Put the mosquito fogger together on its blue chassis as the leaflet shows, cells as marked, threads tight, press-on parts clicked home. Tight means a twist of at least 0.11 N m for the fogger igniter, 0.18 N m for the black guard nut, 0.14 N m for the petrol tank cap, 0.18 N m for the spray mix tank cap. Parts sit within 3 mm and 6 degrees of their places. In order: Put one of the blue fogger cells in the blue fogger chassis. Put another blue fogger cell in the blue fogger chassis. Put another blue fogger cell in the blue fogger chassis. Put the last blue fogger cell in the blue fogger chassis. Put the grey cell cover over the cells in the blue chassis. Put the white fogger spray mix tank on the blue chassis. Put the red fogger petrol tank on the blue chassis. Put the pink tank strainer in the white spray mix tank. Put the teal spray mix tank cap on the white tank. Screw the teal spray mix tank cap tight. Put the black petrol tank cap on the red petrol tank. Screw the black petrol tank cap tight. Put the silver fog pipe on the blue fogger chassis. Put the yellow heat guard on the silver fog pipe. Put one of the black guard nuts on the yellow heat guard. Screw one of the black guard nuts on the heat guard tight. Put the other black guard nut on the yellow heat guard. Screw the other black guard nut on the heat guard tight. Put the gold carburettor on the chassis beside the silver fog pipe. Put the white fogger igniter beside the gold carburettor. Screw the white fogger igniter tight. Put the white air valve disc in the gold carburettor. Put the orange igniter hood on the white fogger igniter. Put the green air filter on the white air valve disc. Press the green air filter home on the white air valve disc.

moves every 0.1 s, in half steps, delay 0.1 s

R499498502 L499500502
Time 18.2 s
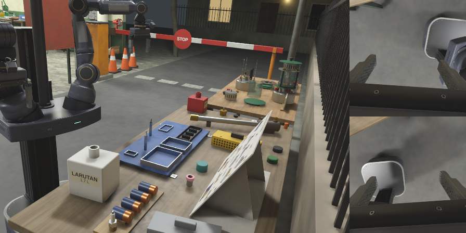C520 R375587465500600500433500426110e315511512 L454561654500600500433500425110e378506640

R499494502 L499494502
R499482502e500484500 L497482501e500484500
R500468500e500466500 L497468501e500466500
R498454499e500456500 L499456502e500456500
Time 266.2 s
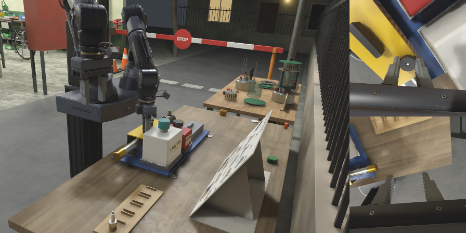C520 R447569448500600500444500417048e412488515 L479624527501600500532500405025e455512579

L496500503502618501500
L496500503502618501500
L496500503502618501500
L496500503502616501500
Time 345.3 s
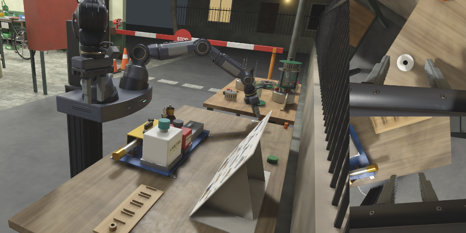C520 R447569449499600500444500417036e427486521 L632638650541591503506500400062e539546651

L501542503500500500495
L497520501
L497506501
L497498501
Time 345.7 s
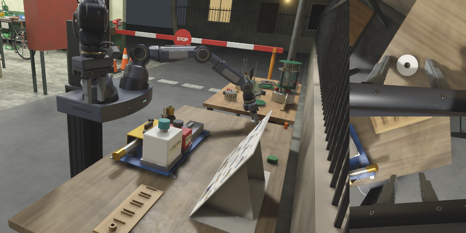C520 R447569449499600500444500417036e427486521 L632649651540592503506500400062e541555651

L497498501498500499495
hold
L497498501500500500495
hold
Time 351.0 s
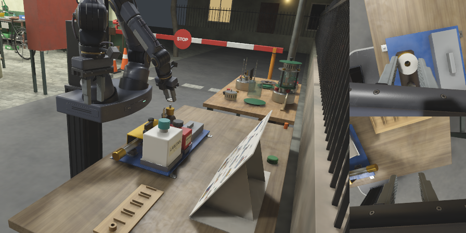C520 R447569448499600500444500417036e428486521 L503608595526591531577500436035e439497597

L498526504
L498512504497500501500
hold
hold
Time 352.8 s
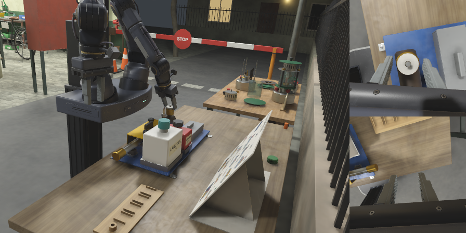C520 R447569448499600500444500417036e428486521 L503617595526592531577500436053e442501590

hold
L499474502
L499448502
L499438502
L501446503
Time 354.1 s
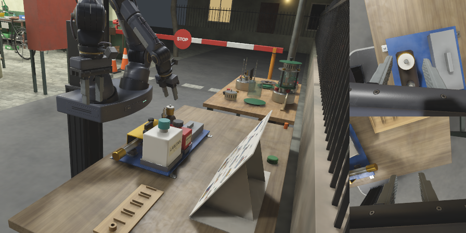C520 R445569449500600500442500418036e427486521 L504605595526591531576500435053e438495600

B516532444
B519536436
B520537433
B518535436
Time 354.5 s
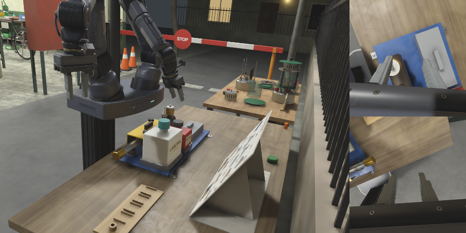C520 R431569457499600500429500429036e425486530 L513605591531592526564500423053e448495606

B516532443
B513526454
B508516471
hold
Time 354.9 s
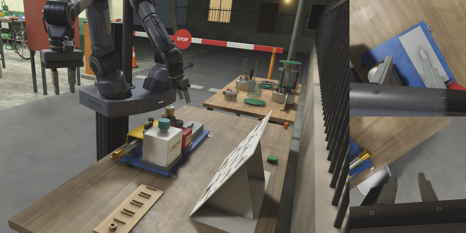C520 R419569466499600500419500441036e424486539 L521605585534592520551500414053e460495611

hold
hold
hold
hold
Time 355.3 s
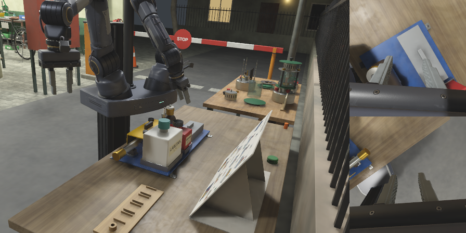C520 R417569466500600500419500442036e424486541 L520605585535592520551500414053e461495611

L533506515500504500495
L566512525500510500500
L600518534500514500500
L617522539500516500500
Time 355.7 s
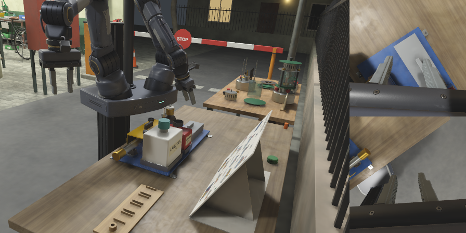C520 R417569466500600500419500442036e424486541 L527606587535592519548500412053e466494609

L626524544498516499500
L629524547498518499500
L630524545500518500500
L631524544500518500500
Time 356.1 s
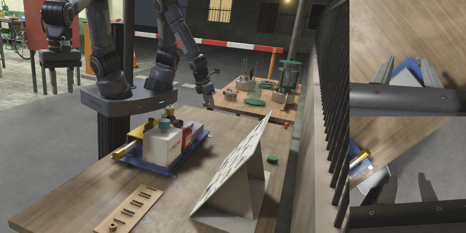C520 R418569466500600500419500442036e424486541 L553611595537592515537500407048e489493601

L630524545499518497500
L630524545499520497497
L626522544500518500500
L629522543500518500500
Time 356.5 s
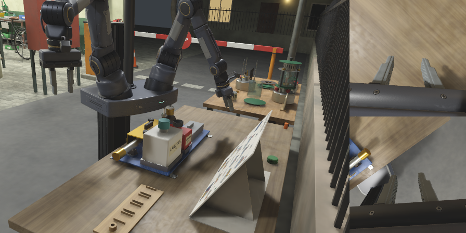C520 R418569466500600500419500442036e424486541 L584617605539592509522500403048e518496603

L629524543498518499500
L628524544498518499500
L628524544498518499500
L626524544498518499500
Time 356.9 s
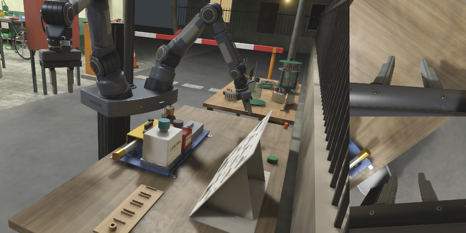C520 R418569466500600500419500442036e424486541 L608622613540592504511500401045e544502616

L628524544500518500500
L624524543500518500500
L624524543498516499500
L626524544498516499500
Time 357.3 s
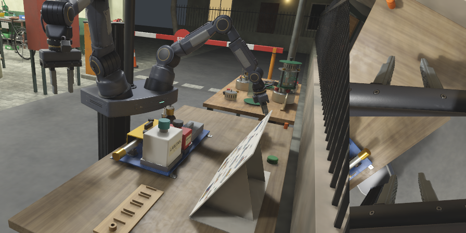C520 R418569466500600500419500442036e424486541 L635627621540592499497500400045e562514634

L621524541498518499500
L617522539499518497500
L598520533501514498500
L569514523500510500500
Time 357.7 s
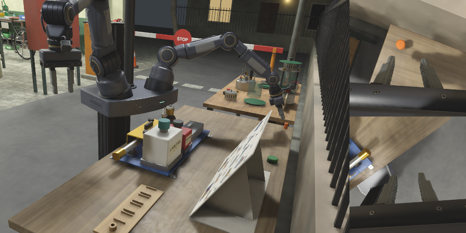C520 R418569466500600500419500442036e424486541 L662632631540592494485500401045e575535648

L537508511
hold
hold
hold
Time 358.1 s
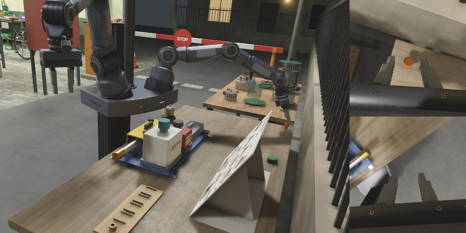C520 R418569466499600500419500442036e424486541 L672635634539592492481500402045e578549649

hold
hold
L496498498
L495498497
hold
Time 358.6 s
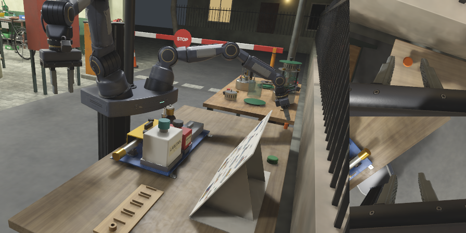C520 R418569466499600500419500442036e424486541 L672635633539592492481500402045e578548649

L497496501
hold
hold
L502530501
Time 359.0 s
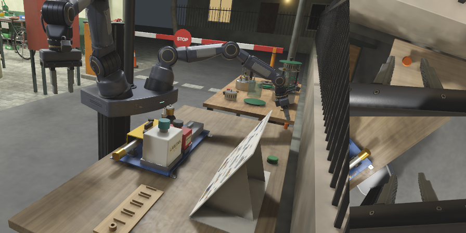C520 R418569466499600500419500442036e424486541 L672634633539592492481500402045e578548649

L504560500
L502564501
L500542500499500497491
L499518502
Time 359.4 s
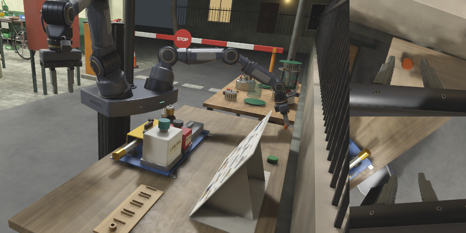C520 R418569466499600500419500442036e424486541 L672643633539592492481500402045e579557648

L497506501
L497498501500500500500
hold
L498498499500500500491
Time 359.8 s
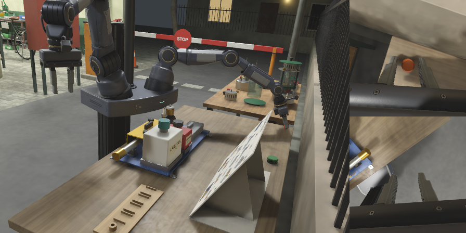C520 R418569466499600500419500442036e424486541 L672647633540591492481500402036e579558648

hold
L499498502500500500491
hold
L497498501500500500491
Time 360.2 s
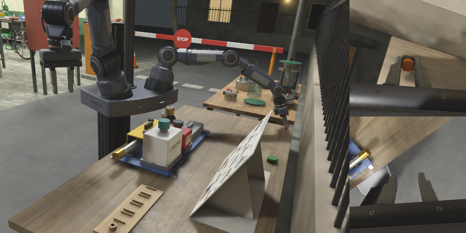C520 R418569466499600500419500442036e424486541 L672647633540591492480500402020e579559648

hold
hold
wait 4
L499496502
hold
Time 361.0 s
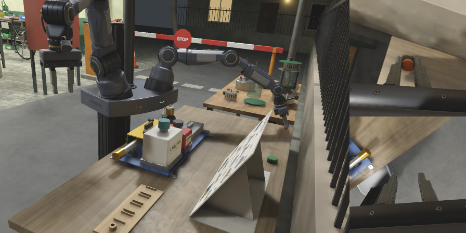C520 R418569466499600500419500442036e424486541 L672647633540591492480500402020e579559648

hold
hold
L484470496500514500500
L465444489500528500500
L431436477500544500500
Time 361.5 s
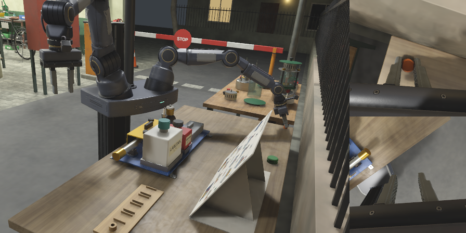C520 R418569466499600500419500442036e424486541 L672647633540591492479500402020e579556649

L400450463500560500500
L379458455499568502500e466412570
L369464452499572502500
L365468452499574502500
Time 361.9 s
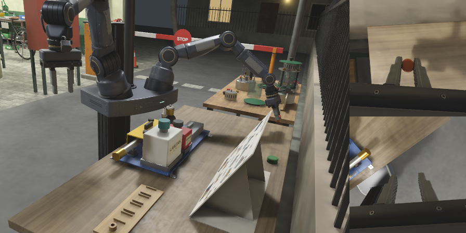C520 R418569466499600500419500442036e424486541 L656635627535591479446501416020e573534661

L360468452499576502500
L362470453499576502500
L361470454499574502500
L362470457499574502500
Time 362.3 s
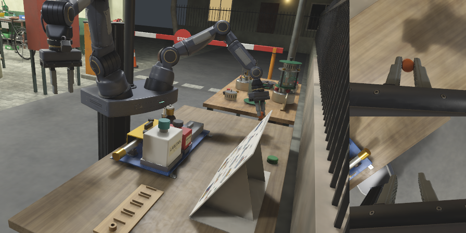C520 R418569466499600500419500442036e424486541 L624627616516591463408500462020e566523672

L360470456499576502500
L362470457499574502500
L363470460499572502500
L360468461500574500500
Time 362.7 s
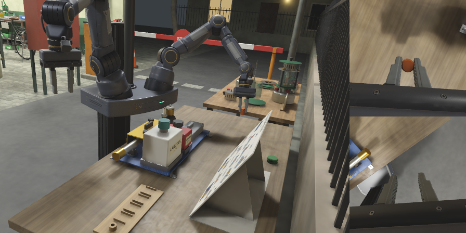C520 R418569466499600500419500442036e424486541 L596621607494591460401500514020e560516676

L362470462500576500500
L362470462499574502500
L364470463499574502500
L365470465500572500500
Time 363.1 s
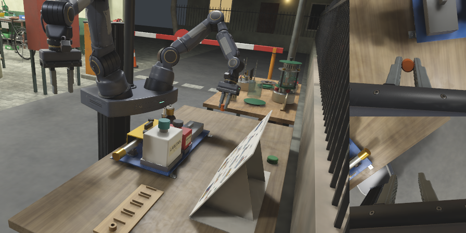C520 R418569466499600500419500442036e424486541 L566615599474591468423500564020e558511673

L367470464500572500500e514500456
L367470464501574503500e519506442
L371470466501574503500e521510430
L368470467500574500500e519510413
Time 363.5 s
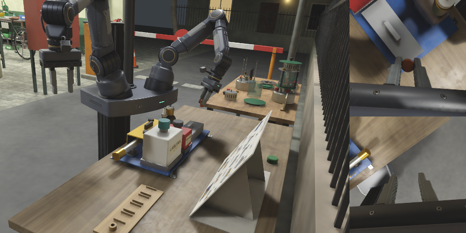C520 R418569466499600500419500442036e424486541 L538609591462591487467500594020e560510663

L370470468500572500500
L371474466499572502500
L377480467499570502500
L400498475499558502500
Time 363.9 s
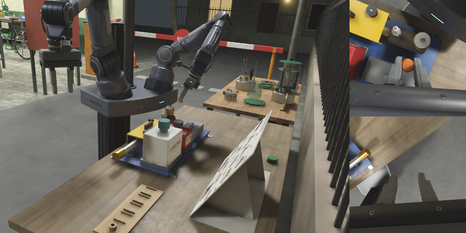C520 R418569466499600500419500442036e424486541 L514603585460592506514499599020e563513642

L431518484500540500500
L465520493500522500500
hold
hold
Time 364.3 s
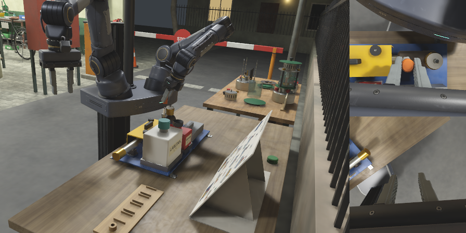C520 R417569466499600500419500442036e424486541 L495605580465591521550499586020e561518622

hold
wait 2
L501500503
L503500504
hold
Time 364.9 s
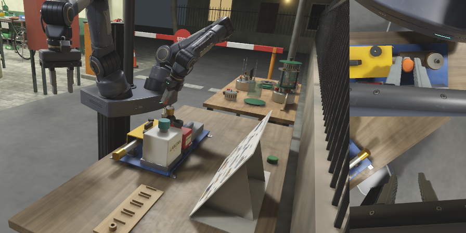C520 R418569466500600500419500442036e424486541 L495605580465591521551500586020e561518622

hold
hold
L498518504
L498534504
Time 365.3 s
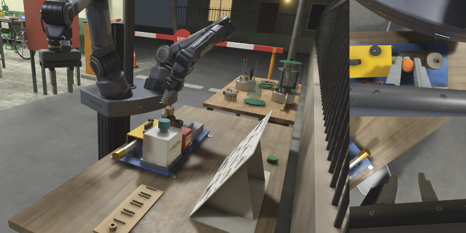C520 R418569466500600500419500442036e424486541 L495605580465591521551500586020e561518622

L498534504
L501524503497500501500
L501514503
hold
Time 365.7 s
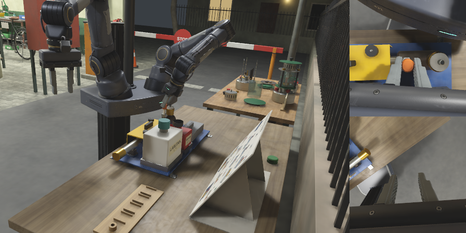C520 R418569466500600500419500442036e424486541 L495612580464591520551500586020e562521619

hold
L501516503
L501526503
L501520503
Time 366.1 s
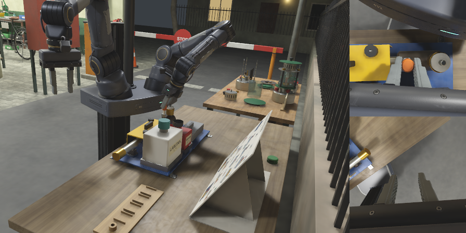C520 R417569466500600500419500442036e424486541 L495614580464591520551501586020e562522619

hold
hold
L502506501
L502512501
L502518501
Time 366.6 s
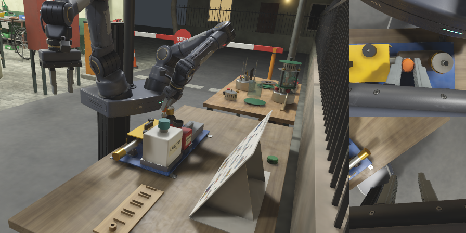C520 R417569466500600500419500442036e424486541 L495615580464591520551501586020e563523618

L502522501
hold
hold
L502514501
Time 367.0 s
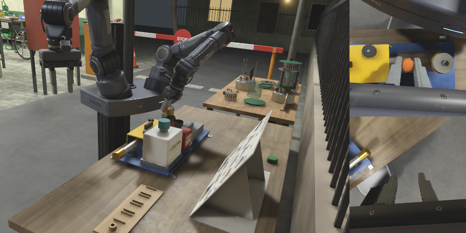C520 R417569466500600500419500442036e424486540 L495616580464591521551501586020e563524617

L504508502
L504500502499500497500
L501496503
L501494503
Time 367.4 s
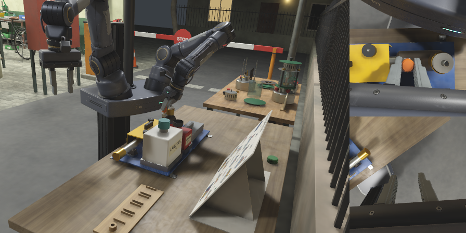C520 R418569466499600500419500442036e424487541 L495616580464591521551501586020e563524618

hold
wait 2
L501494503500500500516
hold
hold
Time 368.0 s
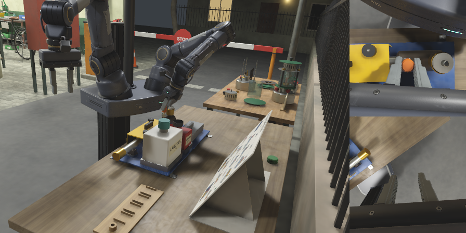C520 R417569466500600500419500442036e424486541 L495616580464591520551501586020e563523618

hold
hold
hold
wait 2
L502468501500498500500
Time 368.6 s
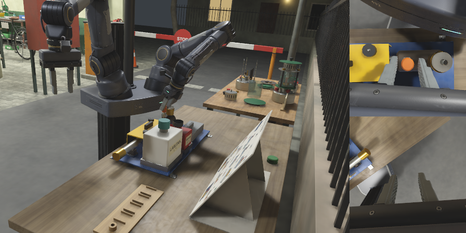C520 R418569466500600500419500442036e424486541 L495615580464591521551500586036e562523618

L508442497500490500534
L547450479500464500500
L588476461500438500500e517488572
L615504449500426500500
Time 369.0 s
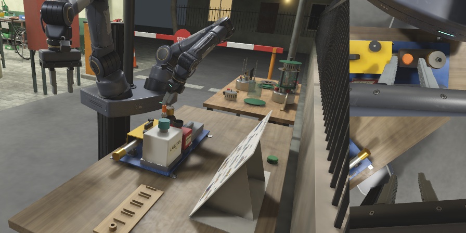C520 R417569466500600500419500442036e424486541 L499607578463591516541500591040e562518625

L620524448500424500500
L621532446500422500500
L618532447500424500500
L620532448500424500500
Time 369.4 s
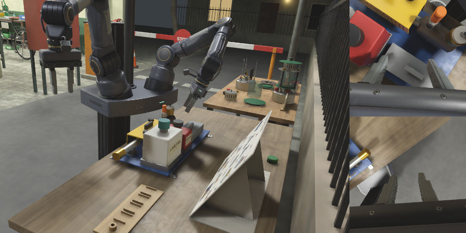C520 R418569466499600500419500442036e424486541 L521609568459591497493500600070e566519636

L619532449498426499500
L624534448499424497500
L624534448501424498500
L624534448500424500500
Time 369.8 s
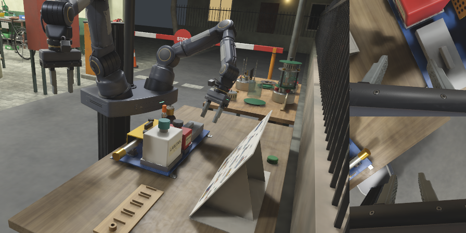C520 R418569466499600500419500442036e424486541 L550617555468591474435500576070e568522637

L624532450498424499500
L623532451499424497500
L623532451501424498500
L624532452500424500500
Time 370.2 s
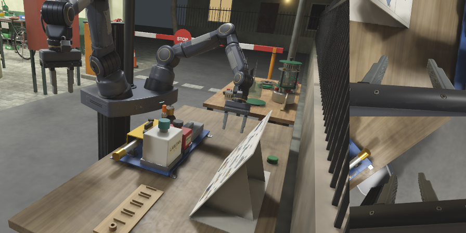C520 R418569466499600500419500442036e424486541 L577625544487591461405499530070e569527629

L624532452498424499500e493544431
L623532454499426497500e489554422
L614530458501430498500e484564419
L590522466501442498500
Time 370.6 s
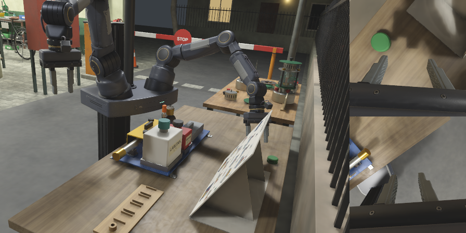C520 R418569466499600500419500442036e424486541 L604632534510591460403499475070e567536615

L565516475501458498500
L535508485499476497500
hold
hold
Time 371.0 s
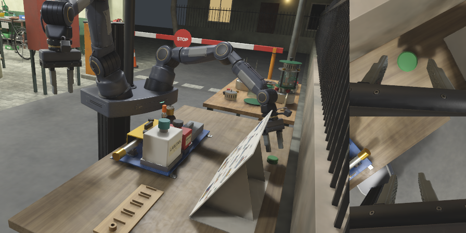C520 R418569466499600500419500442036e424486541 L619636528522591466416500445070e564546604

L497498501500500500500
hold
L499498502
L498504504
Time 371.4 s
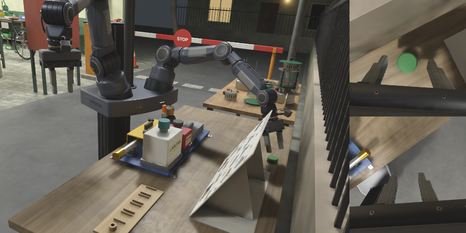C520 R418569466500600500419500442036e424486541 L619636528523591466417500444070e564547604

L498530504
L496558503
L496560503
L498542504500500500491
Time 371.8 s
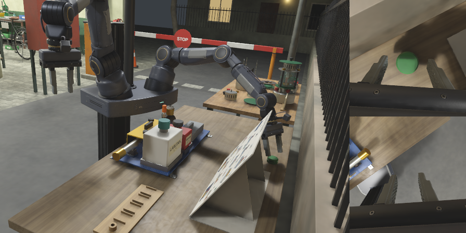C520 R418569466500600500419500442036e424486541 L619642528522591466417500445070e564551603

L498522504
hold
hold
L499498502500500500491
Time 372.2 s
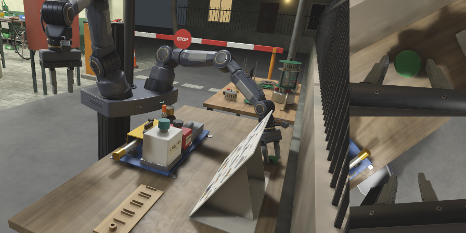C520 R418569466499600500419500442036e424486541 L619648528522591466417500445061e564555602

hold
L499498502500500500491
hold
L499498502498500499491
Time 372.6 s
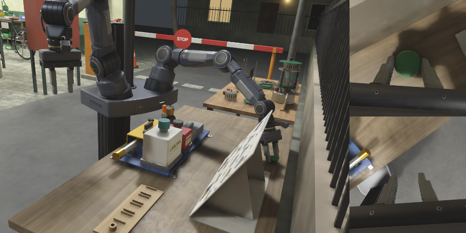C520 R418569466500600500419500442036e424486541 L619648528522592466417500445045e564555602

hold
L499498502500500500500
hold
hold
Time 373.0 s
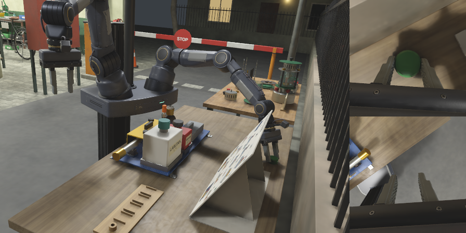C520 R418569466499600500419500442036e424486541 L619648528523591466417500445045e564555602

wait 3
L498498504
hold
hold
L499498502
